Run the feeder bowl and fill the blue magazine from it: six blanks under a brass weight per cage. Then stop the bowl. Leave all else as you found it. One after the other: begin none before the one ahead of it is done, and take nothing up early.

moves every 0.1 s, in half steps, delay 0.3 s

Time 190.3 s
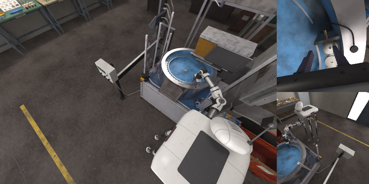C562 R681789433500600502503502400054e698738343

R497504517
R497504519
R497504517
R498498511
R498492502
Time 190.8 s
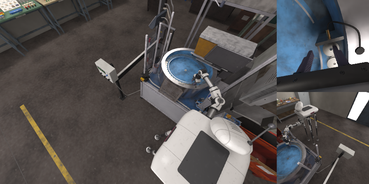C562 R681791435500600502503502400054e696739345

R501490480
R502494461
R503504469
R500510490
R498512502
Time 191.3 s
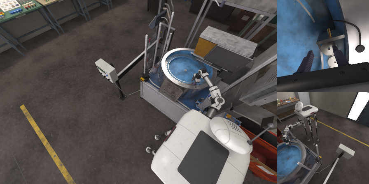C562 R681790434500600502503502400054e696739345

R498510502
R500506500
hold
R500502500500500500460
R500502500500500500460
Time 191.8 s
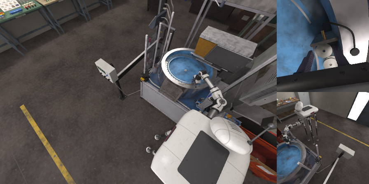C562 R681792431500600502503502400054e700739341

R500502500500500500460
hold
R500502498500500500460
R500502498500500500490
R502502500500500500490
R502502500500500500490
hold
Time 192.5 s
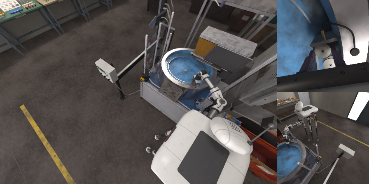C562 R681792431500600503503503400044e700739341

R500502500
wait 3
R500482500
R500458500
R502426498
R505406493
R513398482
R525400470
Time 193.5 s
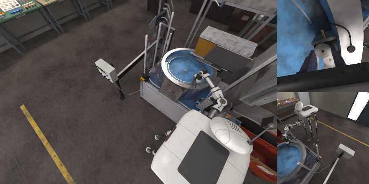C562 R681787431500600503503503400044e699737341

R539412451498504500500
R551426437498508500500
R559446426498510500500
R564460419498512500500
R567474414498516500500
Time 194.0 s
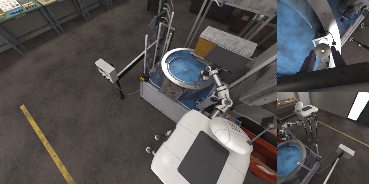C562 R687762423500600503502503400044e700726336

R569484414498518500500
R569492414498520500500
R569496412500520500500
R569498412500518500500
R571500412498518500500
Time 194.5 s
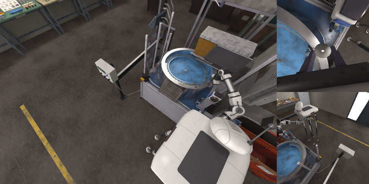C562 R704754402500600502489502401044e712720316

R569500414498518500500
R569500412498518500500
R569500412498518500500
R571500412498520500500
R571500412498520500500
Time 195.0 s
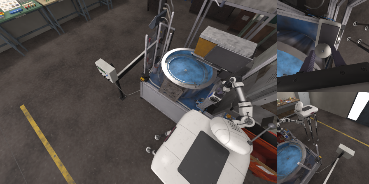C562 R724753376501600502470502404044e721720288

R569500412498518500500
R569502414500518500500
R569504414500518500500
R569510412498520500500
R569516414498520500500
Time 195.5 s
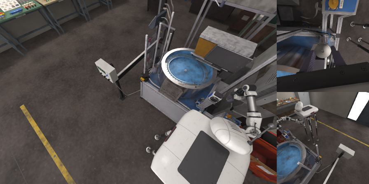C562 R742754353501600501455501411044e722722269

R568526416500518500500
R566534418500516500500
R562546421498516500500
R557560428498514500500
R549576437500508500500
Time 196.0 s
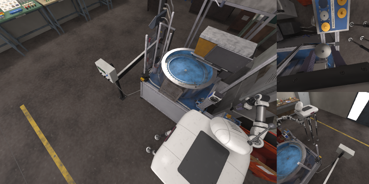C562 R758758333500600501442501419044e721725256

R540588449500504500500
R527596465
R517596479
R509578491
R503556495
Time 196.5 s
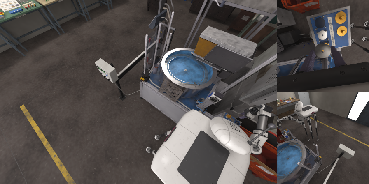C562 R771776317500600500435500424044e720734245

R500530498
hold
hold
hold
hold
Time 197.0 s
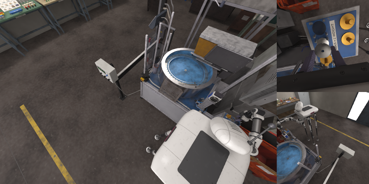C562 R773792315500600500435500424044e721743241

R500506502
R500516502
R498532502
R498542500
R500548500
R500546500
R500536500
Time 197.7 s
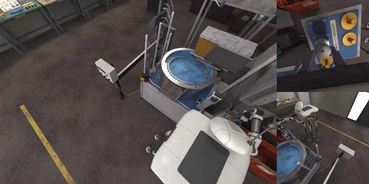C562 R773795315500600500435500424044e721745241

R500522500500500498510
R500510500
R500504500
hold
hold
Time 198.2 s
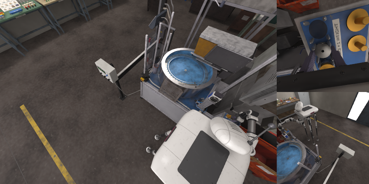C562 R773806315500600500435500424044e721749241

hold
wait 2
R500480500
R500456500
R498426500
R497408505
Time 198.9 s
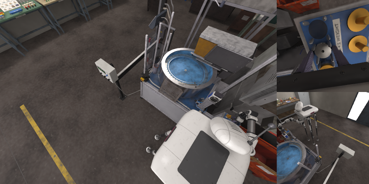C562 R773805315500600500435500424054e721749241

R491396509
R487394518
R476396530500498502500
R468402542500494502500
R458414553500490500500
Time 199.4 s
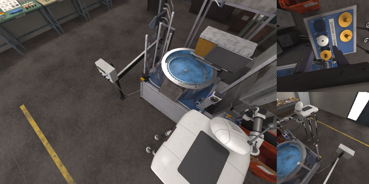C562 R772784316501600500435500424054e720740242

R451426563500488500500
R443440572500484500500
R438452579500482500500
R434466583502480500500
R433476586502480500500
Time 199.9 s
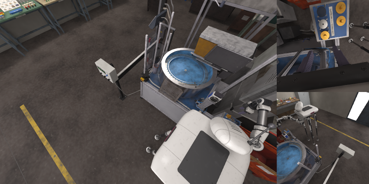C562 R761761329500600500441500419054e720727251

R433486586500482500500
R431492588500482500500
R431496588502482500500
R431498588502482500500
R431500588500482500500
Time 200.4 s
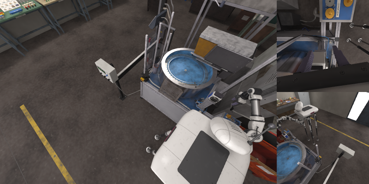C562 R742754354501600500457501410054e722722269

R429502588500480500500
R429502588502480500500
R431500588502482500500
R431498588502482500500
R431500588502482500500
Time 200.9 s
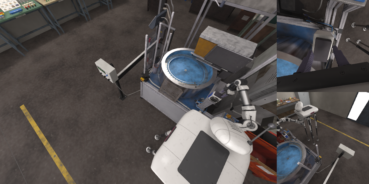C562 R726754374501600501472501404054e721720285

R431502588502482500500
R431502588500480500500
R429504588500480500500
R431512586502482500500
R433520586502486500500
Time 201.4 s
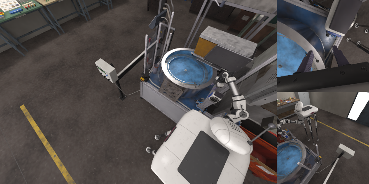C562 R708754397500600502488502401054e716720307

R434530583502488500500
R436544579502490500500
R445560572
R458576555
R470586539
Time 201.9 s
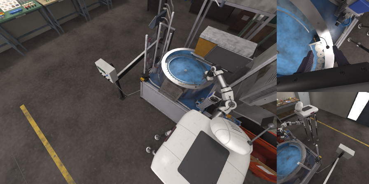C562 R689760422500600502502502400054e701724334

R485576521
R493556507
R500530500
hold
hold
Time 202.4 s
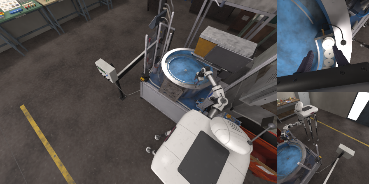C562 R682778431500600502503502400054e697732341

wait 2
R496508503
R494516503
R490530504
R489538506
R490540504
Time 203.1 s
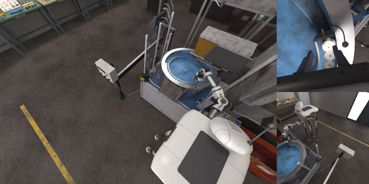C562 R681781431500600502503502400054e698734341

R496534503
R500524500
R500514502
R504506512
R507506521
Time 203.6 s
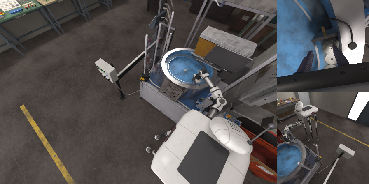C562 R679790432500600502503502400054e698739342

R508504523
R507504519
R504498512
R502492502
R501490480
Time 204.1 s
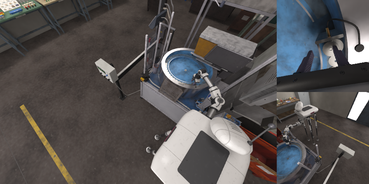C562 R680791435500600502503502400054e695740345

R502494461
R501498469
hold
R498500500
hold
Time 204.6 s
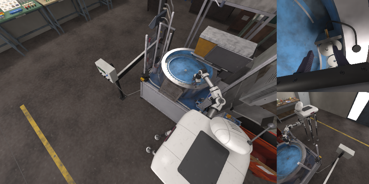C562 R681789432500600502503502400054e698738342

hold
R502504498
R502510498
R502514500
R500510500
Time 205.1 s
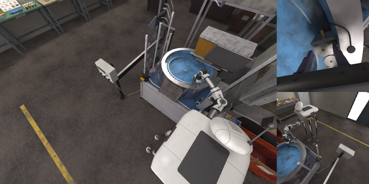C562 R681789431500600502503502400054e700738341

R500506500
hold
R500502500500498500460
R500502500500498500460
R500502500500500500460
hold
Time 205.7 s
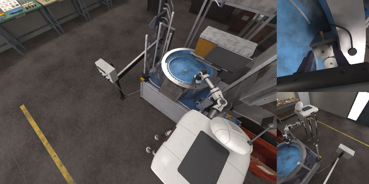C562 R681791430500600502503502400054e700739341

hold
R500502502500500500490
R500502502500500500490
R500502502500500500490
R500502500
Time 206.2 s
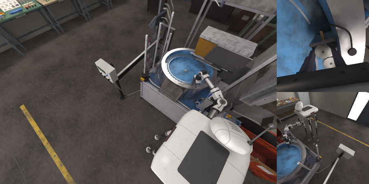C562 R681791430500600502503502400045e700739341

hold
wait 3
R500480500
R500454500
R502422498
R507402491
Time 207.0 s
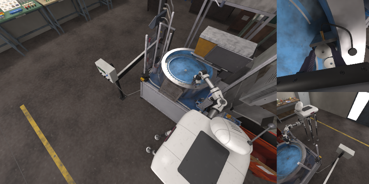C562 R681791430500600502503502400044e700739341

R519394477
R532398460500502500500
R545414442500506500500
R557432428500508500500
R566452417498512500500
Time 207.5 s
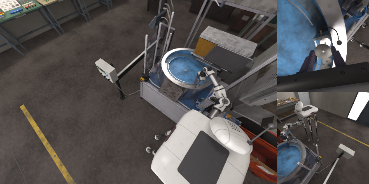C562 R685766426500600502503502400044e699727337

R569466412498516502500
R573478409498518500500
R574488409498520500500
R574496407498520500500e538490407
R574498407498520500500
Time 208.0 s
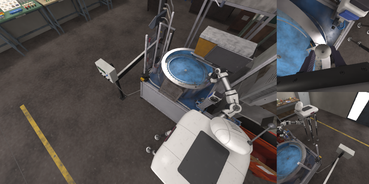C562 R699754407500600503493503400044e709721322

R572498407498520500500
R573500409498520502500
R574502409498520502500
R574500407498520500500
R572500407498520500500
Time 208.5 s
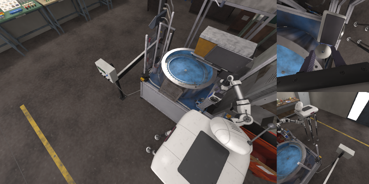C562 R719753383501600502475502403044e718719297

R572500407498518500500
R574502407498518500500
R574502407500520500500
R573506409500520500500
R573512409498520500500
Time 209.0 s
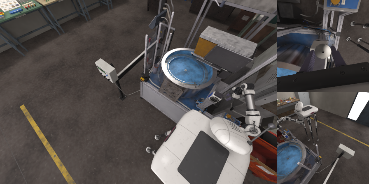C562 R740754357500600501457501410044e722721271

R573522409498520498500
R571532412498520498500
R568544416500518500500
R563556423500514500500
R554574433500510500500
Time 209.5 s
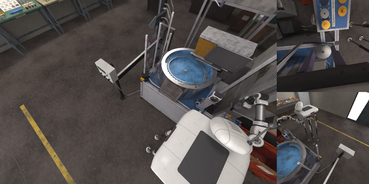C562 R757757335500600500443500418044e721724258

R544588444500506500500
R532600458500504500500
R520602472
R510584488
R503560495
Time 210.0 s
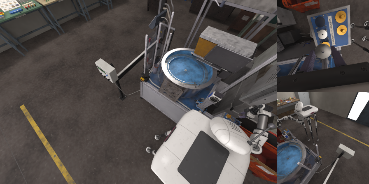C562 R772778316500600500435500424044e720736244

R500532498
R500512500
hold
hold
R500506500
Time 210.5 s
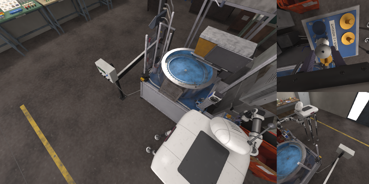C562 R773792315500600500435500424044e720743241

R500514500
R500530498
R500540498
R502544500
R502542500
R500534500
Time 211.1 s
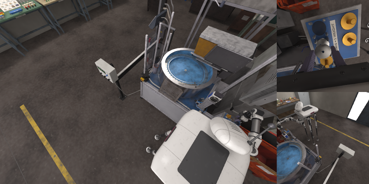C562 R773795315500600500435500424044e721744241

R500524500500500500510
hold
R500504500
hold
hold
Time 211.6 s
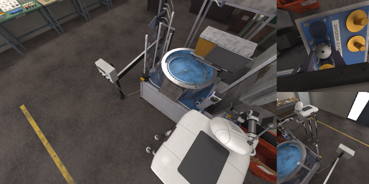C562 R773805315500600500435500424045e721749241

hold
R500478500
R500456500
R498426502
R497408505
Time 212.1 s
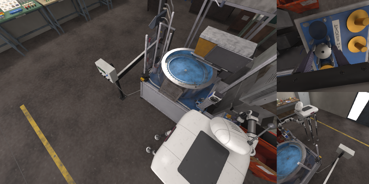C562 R773804315500600500435500424054e721748241

R492394511
R485394519500498500500
R476398530500496500500
R466404542500494500500
R456416556500490500500
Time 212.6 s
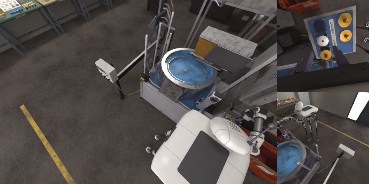C562 R771780317500600500435500424054e720736243

R450428565500488500500
R443442574500484500500
R438454579500482500500
R434466583500482500500
R433476586500482500500
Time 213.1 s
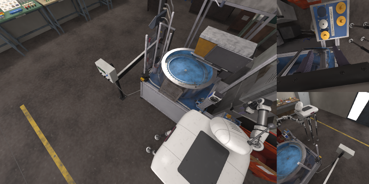C562 R761761329500600500441501419054e720727251

R431486588500480500500
R431492588502480502500
R431498588502482502500
R431500588502482500500
R429500588500482500500
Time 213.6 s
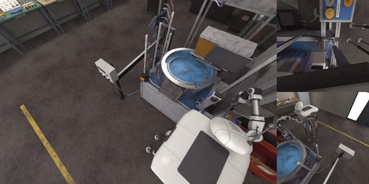C562 R744754351501600500456500410054e721722266

R429500588500482500500
R431500588502482500500
R431500588502480500500
R431500586502480500500
R431500588502482500500
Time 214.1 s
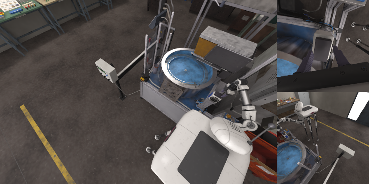C562 R724753377500600501473501404054e720720289

R431502588502482500500
R431502588500482500500
R431506588500482500500
R431512588502482500500
R431520586502484500500
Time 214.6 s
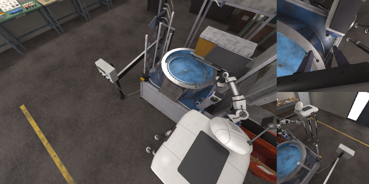C562 R706754400500600501489501401054e713720312

R434530583502486500500
R438544579502490500500
R445560572
R456576554
R470586537
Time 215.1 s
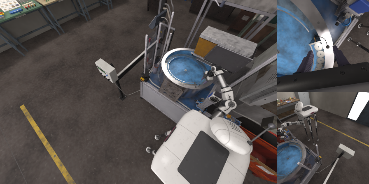C562 R689760422500600502503502400054e701724334

R485576521
R493556509
R500530500
hold
R500500500
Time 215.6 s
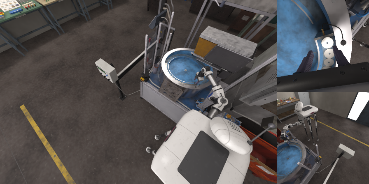C562 R681779431500600502503502400054e697733341

hold
hold
hold
R500508502
R501518504
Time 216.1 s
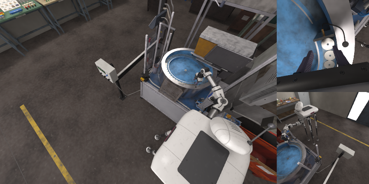C562 R681780431500600502503502400054e698734341

R499532506
R497542507
R497544505
R498536502
R500522500
R500514502
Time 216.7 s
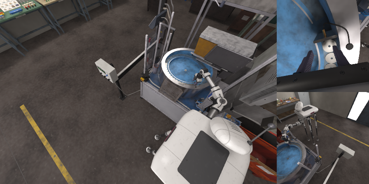C562 R681786432500600502503502400054e698737342

R500506510
R499504520
R500504524
R499502520
R500498510
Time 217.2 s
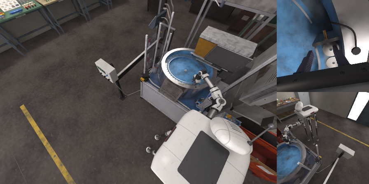C562 R681791433500600502503502400055e698739343

R500492500
R501490480
R502494463
R501504469
R500510490500498500500
